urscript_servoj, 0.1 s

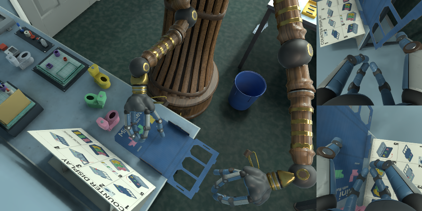R joints -75 34 85 102 0 -57 16, 811 -31 79, 79 26 -55, 54 -71 44, 105, tips 0 -110 179, 15 0 179, 0 15 179, -15 0 179. L joints 33 62 -60 27 114 -70 -44, 932 310 91, 37 -79 -50, -83 -4 -56, 104, tips 0 110 179, 15 0 179, 0 -15 179, -14 0 179. Torso joints 368. Camera 1127 120 1007, -46 -12 -88, -29 96 2
servoj([-1.3131, 0.5949, 1.4798, 1.7850, 0.0050, -1.0017, 0.2721]) # right
rq_move(118) # right
set_thumb([0.000, -0.110, 0.179]) # right
set_index([0.015, 0.000, 0.179]) # right
set_middle([0.000, 0.015, 0.179]) # right
set_ring([-0.015, 0.000, 0.179]) # right
servoj([0.5825, 1.0771, -1.0477, 0.4764, 1.9925, -1.2230, -0.7683]) # left
rq_move(119) # left
set_thumb([0.000, 0.110, 0.179]) # left
set_index([0.015, 0.000, 0.179]) # left
set_middle([0.000, -0.015, 0.179]) # left
set_ring([-0.014, 0.000, 0.179]) # left
set_torso([0.368])

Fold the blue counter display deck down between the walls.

servoj([-1.3508, 0.6145, 1.5289, 1.7892, -0.0511, -0.9810, 0.3410]) # right
servoj([0.5814, 1.0775, -1.0476, 0.4752, 1.9923, -1.2221, -0.7683]) # left
rq_move(118) # left
set_ring([-0.015, 0.000, 0.179]) # left
